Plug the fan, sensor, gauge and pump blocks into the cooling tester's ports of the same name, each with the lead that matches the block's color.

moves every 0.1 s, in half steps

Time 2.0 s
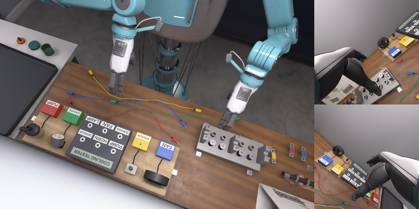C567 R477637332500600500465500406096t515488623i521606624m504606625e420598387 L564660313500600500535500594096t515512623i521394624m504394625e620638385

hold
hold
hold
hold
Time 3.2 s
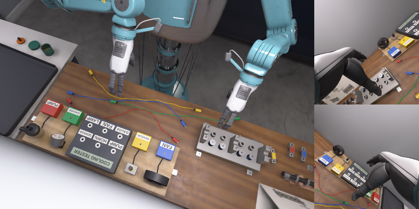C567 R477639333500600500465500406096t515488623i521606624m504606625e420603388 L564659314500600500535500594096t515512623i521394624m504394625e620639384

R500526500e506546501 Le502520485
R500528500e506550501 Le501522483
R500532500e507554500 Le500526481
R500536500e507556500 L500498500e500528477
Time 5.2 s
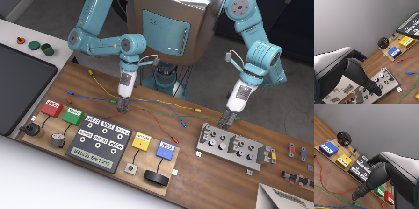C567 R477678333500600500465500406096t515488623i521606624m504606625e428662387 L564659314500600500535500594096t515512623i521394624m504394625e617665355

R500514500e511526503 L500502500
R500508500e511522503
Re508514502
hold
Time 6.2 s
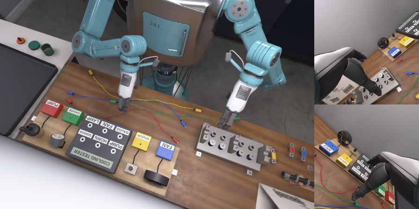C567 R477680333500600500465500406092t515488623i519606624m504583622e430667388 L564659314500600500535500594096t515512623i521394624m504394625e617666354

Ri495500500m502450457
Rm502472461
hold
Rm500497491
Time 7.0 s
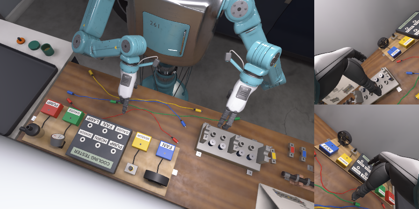C567 R477680333500600500465500406072t515488623i515605624m506544574e430667388 L564659314500600500535500594096t515512623i521394624m504394625e617666354

Li498500500m500524497
Li496500500m501551480
Li495500500m502555456
Lm501535456
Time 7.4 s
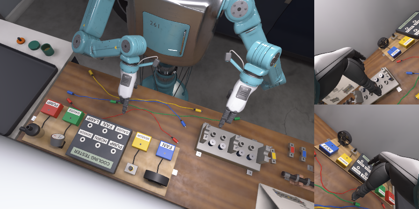C567 R477680333500600500465500406072t515488623i515605624m506544574e430667388 L564659314500600500535500594078t515512623i517394624m505443606e617666354

Lm501513472
hold
Lm501501495
hold
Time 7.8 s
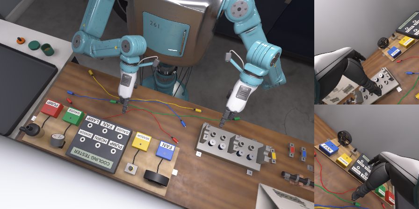C567 R477680333500600500465500406072t515488623i515605624m506544574e430667388 L564659314500600500535500594071t515512623i515396624m506456576e617666354

Lm500500497
hold
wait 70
R491500501503502505500t500502501i500492502e487480494 L482504490499502498500t500498501i500503501e504486491
R479504504506506510500t500507502i500487502e471462487 L464510480497504495500t500493501i500509501e507474484
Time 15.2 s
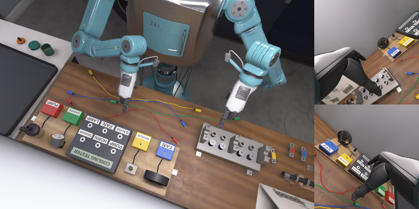C567 R476680333499600501465500406071t515488623i515604624m506544574e429665387 L563660313501600500535500594070t515512623i515397625m506456574e617665353

R456510509508508514500t500512501i500484497e457458496 L447530476492508491500t500488502i500513501e511468484
R438518517510508515500t500512501i500488494e447464509 L438550480490514487500t500487501e509476488
R424524526510508515500t500510500i500490487e438466522 L442566489487516487500t500490500e497498495
R415530529510508515500i501489485e430458532 L451576497487518487500t500495499i500506490
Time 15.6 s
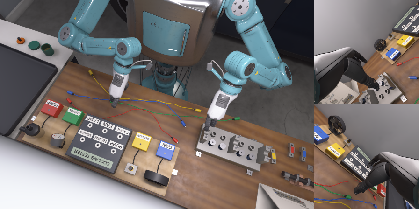C567 R466683336489599507460502408050t515500626i515586621m506544574e418657389 L553667309508600494542502591051t515499626i516410626m506456574e618660350

R411536532511510517500t500502497i501489489e428448533 L458582505487518487500t500498497i500510484
R411538534511510517500t500505493i501490495e439456538 L464580511486518485500t500495493i500510483
R413540535510510515500t501510486i501491499e450480545 L471580513488518484500t500490485i501509489
R414540537510508515500t501511484i501495500e460494549 L475578516488518484500t500490484i501510496e492536529
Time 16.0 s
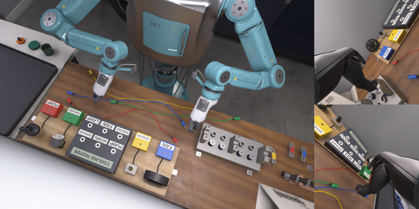C567 R444691344477596516452503412033t516509619i517571608m506544574e405649397 L544686310519597482555505583036t516490618i516423608m506456574e615667354

R416542536511508517500t501510488i501495500 L478578518486518485500t501490488i501507499e492536533
R415542534511510517500t500509494 L482576521486516485500t501489494i501505500
R415544534511510517500t501509498 L485574521488516484500t501489498i500504500
R416546536510508515500t500502499i500498499 L488570522488518484500t500496500i500501500
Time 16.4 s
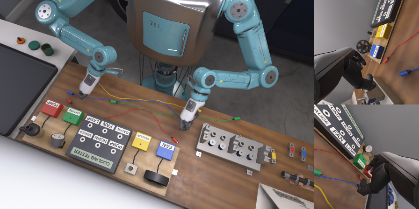C567 R426700352467591525446504416019t516522607i518567608m506544574e399649408 L540702313527592470566506575018t517477606i517431607m506456574e614674360

R418550535510508515500t500505498i501493497m500500498 L491568524488518484500t500497499i501507498m500500498
R418550535509508518500t500501500i499500500m500500501 L494564525487518487500t500502500i500502500m500501500
R419552532509510518500t501503500m500500501e488500531 L496560524487516487500t501498500m500500501
R420554531511510517500t501502500i500501500m500500501e491500524 L499554524488516484500t500498499i500502500m500500501
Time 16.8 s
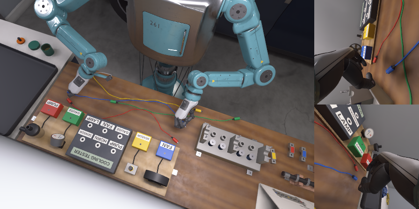C567 R410709359459585532441503419014t517525606i518564607m506544574e395650416 L539715317531586459574505567015t517476606i518435607m506457573e614677366

R425558528510508515500i500502500e497508518 L500546526488518484500t501491497i502508497m500500497
R434560522508508516500i500501500e504516510 L501538525488518484500t500500499i500500501m500499500
R455550511507508515500 L503526517489514486500t500500501i499497501m500500501
R479536504507506512500 L504514510491512489500
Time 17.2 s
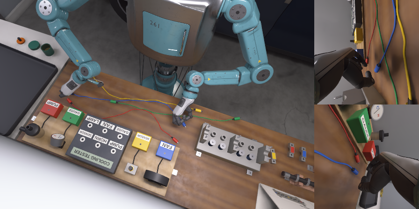C567 R394722365452577542435501424013t517527606i518566607m506544574e396653418 L539724322535576446583501556011t517472605i518436607m506456573e615679369

R492518498
L501502502499502498500i500499500
hold
R503500501500500500500
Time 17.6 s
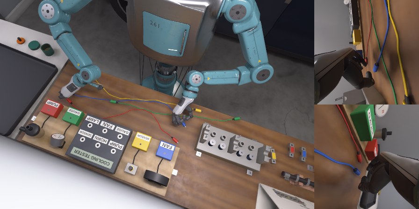C567 R393725365450575544434500425013t517527606i518566607m506544574e397654416 L539724323535574443585500553012t517472606i517434608m506457574e615679370

hold
R500500500
hold
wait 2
R500512500499496503500 L501512497500502500500
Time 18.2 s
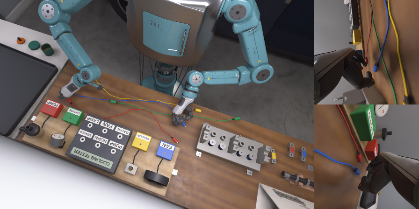C567 R393725365450575544434500425013t517527606i518566607m506544574e397654416 L539725323535574443585500553012t517472606i517434608m506457574e615679370

R500524500499492503500 L501524497500504500500
R502532499 L502532499
R499530498 L501532502
R500524500 L500524500
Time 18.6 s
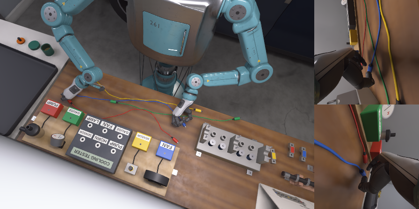C567 R393730365447574542437499422013t517527606i518566607m506544574e399657416 L540730322535574443586500552012t517472606i517434608m506457574e615679371

R500516500 L500514500
L500506500
hold
hold
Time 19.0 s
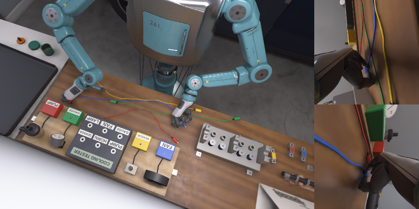C567 R393732364447574542437499422013t517527606i517566607m506544574e399658416 L540732322534574443586500552012t517472606i517434608m506457574e615680371

Rt500502500i500498500 Lt500497500i500503500
Rt500504500i500495500 Lt500495500i500505500
hold
Rt500504500i501495500 Li501505500
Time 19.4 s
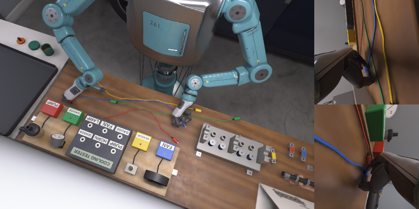C567 R393732365448574542437499422009t518530606i518563608m506544574e399658416 L540732322534574443586500552006t517469606i518437608m506457574e615680371

Ri501495500 Li501505500
Ri501495500 Lt501499500i501505500
Rt500499500i500499499 Lt501502500i500501500
Rt500502499i500497498m500500498 Lt500497498i500503498m500500499
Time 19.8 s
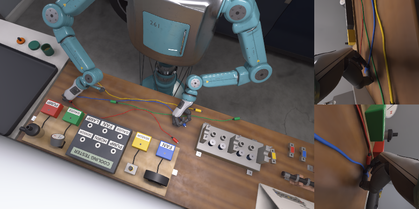C567 R393732364448574542437499422006t517531606i518560608m506544574e399658416 L540732322534574443586500552004t518468607i519441608m506457574e615680371

Rt501504498i501495497m500500497 Lt501492496i501507496m500500497
Rt501505498m500500497 Lt501489495i502509494
Ri501495498m500500497 Lt501491495m500500497
Rt500504499m500500497 Lt501489495i502511494m500500497
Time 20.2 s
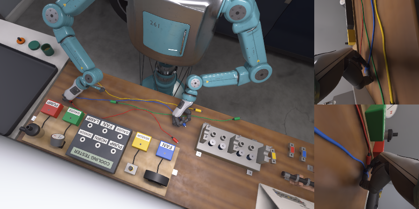C567 R393732365447574542437499422004t518533605i519559608m506544571e399658416 L540732322534574443586500552003t518467606i519441608m506457572e615680371

Ri501494498m500500497 Lm500500497
Rm500500497 Lm500500497
Lm500500497
Rt500504498i501494497m500500497
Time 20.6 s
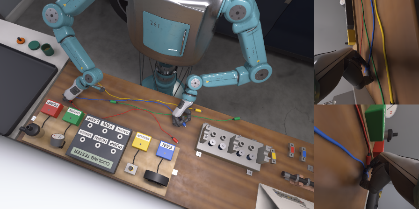C567 R393732364448574542437499422003t518533606i519559608m506544567e399658416 L540732323534574443586500552003t518467606i518441608m506457567e615680371

R500502500t500505498i501493496m500500497 Lm500500497
R500500500499500498500t500507497i501491495
R501494502494500494500t500508496i501490494m500501498 L500496500504496510500
R502484503485502488500t500507497i502491495m500501498 L503488501507490519500m500499498
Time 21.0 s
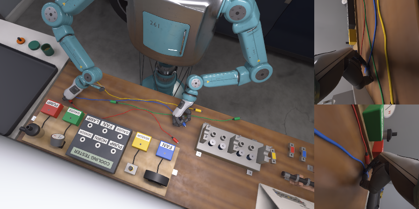C567 R393732365450577540437499422004t518533606i518559608m506544564e399657417 L540732323532577445584503554003t518467606i518441608m506457565e615679371

R508472502479504482500t500504498i501494497 L505478504510484524500
R516464499478504480500 L505470504511482529500e522484501
R524460490477502479500 L503464498513480532500
R530460479476502477500 L501462490513480532500
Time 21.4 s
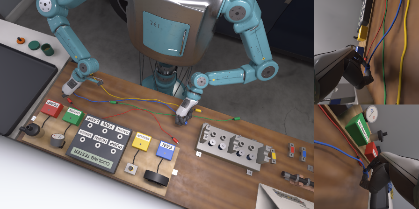C567 R397724363463589527435496424004t518533606i518559608m506545563e394653424 L540725323521587456574515565003t518467606i518441608m506456563e619676372

R534462474476504477500 L497460483513482532500
R534466472477504479500e492484505 L496462479512482530500
R535470469477504479500e494486501 L494466475512482530500
R535472466478502476500 L494470471512480530500
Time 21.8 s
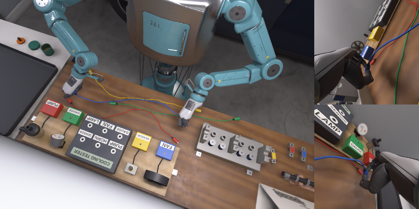C567 R405718356479597512432494427004t518533606i518559608m506545563e392649426 L538718319506594466560524576003t518467606i518441608m506456563e622674371

R535474466478502476500 L493470469513480532500
R534476464476504477500 L493472469513482532500
R534480464476504477500 L492476468512482530500
R536482463476502477500 L491478466512482530500
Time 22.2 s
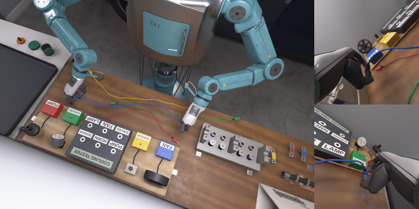C567 R414713348496600495429494430004t518533606i518559608m506545563e392649426 L536713312488596475543528586003t518467606i518441608m506456563e622673370

R536482463477502479500 L488480465512480530500
R536482463477504479500 L488482465513480532500
R535484462476504477500 L489484464513482532500
R535486462476502477500e504506495 L489486464512482530500e491506496
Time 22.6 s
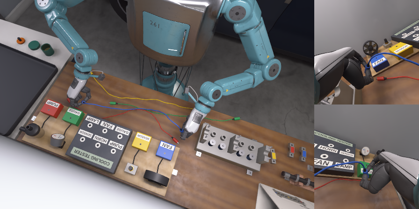C567 R422709339512597478426494433004t518533606i518559608m506545563e393651426 L533709305469593481523527593003t518467606i518441608m506456563e620675370

R535488462476502477500e505508492 L489488464512480530500e486510497
R535490462475504478500 L487490464510480531500
R535492462475504478500 L485494465510482531500
R537494461476504477500 L485496465513482532500
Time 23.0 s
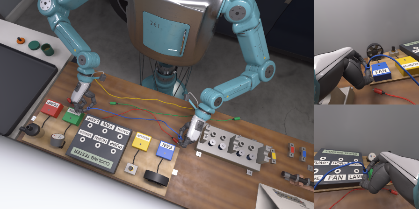C567 R429707331524590463424494435004t518533606i518559608m506545563e395654424 L529707298453586483506523597003t518467606i518441608m506456563e616678369

R536496459477502479500 L487500464513482532500
R536500459477502479500 L485504465512480530500
R534508460476504477500 L484510467512480530500
R532512464476504477500 L485514472512482530500
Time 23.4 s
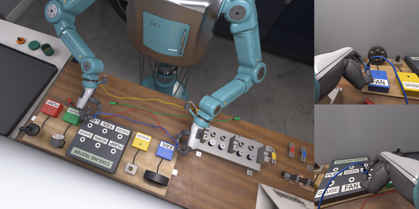C567 R438707321539575446421496438004t518533606i518559608m506545563e399661422 L525707290434573483487511598003t518467606i518441608m506456563e609683370

R522516475478502480500t499504498i501493496e519530500 L490514480511484529500
R511516488483502484500t499503498i501494496 L494512490509486522500
R505510497489502490500 L498506497506492513500
L499502498500496504500
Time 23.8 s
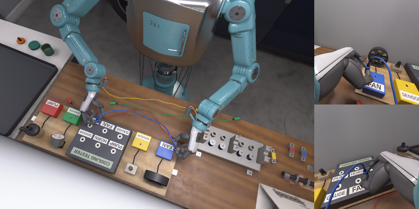C567 R441709318545565438420498440004t518533606i518559608m506545563e402666423 L524709288426565481478503597003t518467606i518441608m506456563e605686373

hold
hold
hold
hold
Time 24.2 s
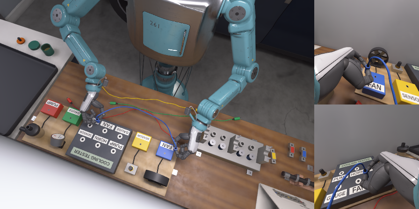C567 R441709318545565438420498440004t518533606i518559608m506545563e402666423 L524709288426565480477504597003t518467606i518441608m506456563e604687373

hold
hold
hold
hold
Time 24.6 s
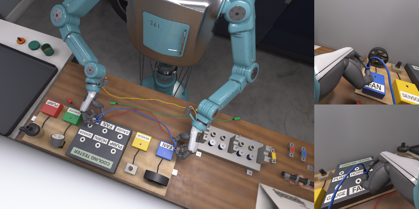C567 R441709318545565438420498440004t518533606i518559608m506545563e402666423 L524709288426565480477504597003t518467606i518441608m506456563e604687373

hold
hold
L500500500502500499500
Lt499489494
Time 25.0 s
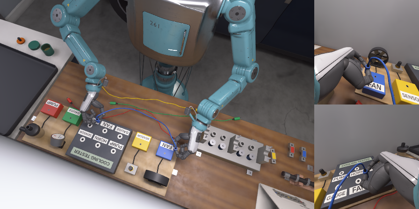C567 R441709318545565438420498440004t518533606i518559608m506545563e402666423 L524709288427565481477503597003t518467606i518441608m506456563e604687373

R507504489 L487506498
R517512475499500498500 L468514494
R526518465496500498500 L457520491
R526522465496500498500 L456522490
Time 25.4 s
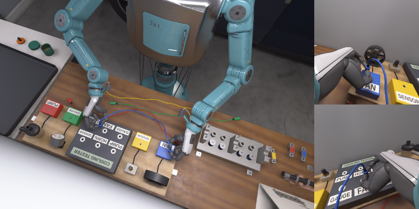C567 R444711313545564438420498440004t518533606i518559608m506545563e406669419 L518711287427565481477503597003t516466606i518441608m506456563e599688372

R520522476 L468522494e470506490
R510518486499500498500 L483520496e487500494
R504512495 L494514499e494500499
Le496502500
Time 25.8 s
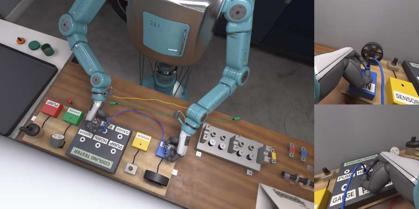C567 R447715310546563437420498440004t518533606i518559608m506545563e410672417 L513716286427565481477503597003t516466606i518441608m506456563e595689371

hold
R500500500
hold
R500506500 L500504500
R500512500 L500508500
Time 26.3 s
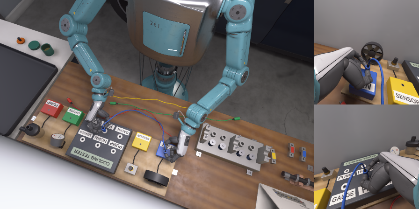C567 R447716310546563437420498440004t518533606i518559608m506545563e410672417 L513716286427565481477503597003t516466606i518441608m506456563e594690371

R500512500 L500510500t502490494i502512493
R500510500 L500510500
L500510500
R500508500t499505498i501492496
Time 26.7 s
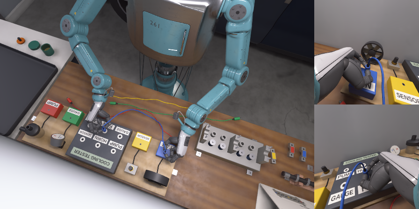C567 R447717310546562437420498440004t518533606i518559608m506545563e411673417 L513717286426565481477503597003t517467606i518441608m506456563e594690371

Rt499506497i502491495
Rt499507497i502490495
Rt499509496i502489494 Lt501489494m500499500
Rt500514492i503484490m500500501 L501508502t502484491i504517489
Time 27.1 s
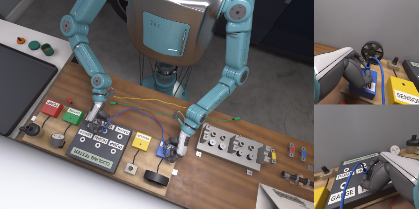C567 R447717310546562437420498440004t518533606i518559608m506545563e411673417 L513717286426565481477503597003t517467606i518441608m506455563e594690371

Rt501516491i504482489 L501514502499500498500t502483490
R498506501t501517490i504481488 L499516503t502482490i504518488
R500508500500500500500 L499518503499500498500
R500510500499500503500m500500499 L499524503499500498500i504518489
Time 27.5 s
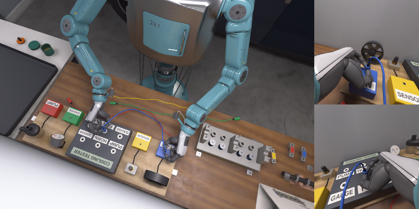C567 R447717310546562437420497440004t518533606i519559608m506545563e411673417 L514718286427565479477506597003t518467606i519441608m506455563e594690372

R500514500499500503500 L499528503498500497500
R500520500499500503500 L499522503
R501528502498500504500e510510501
R503524501
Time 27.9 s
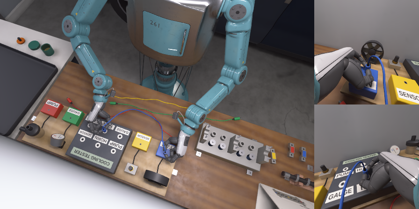C567 R446719310544562435421493440004t520534606i519559608m506545562e412674417 L514719285427565478478508597003t519466606i518441608m506455563e593691373

hold
L498522504
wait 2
R502512499503500498500 L499512503504500500500
R500500500506500494500 L502500499510500501500
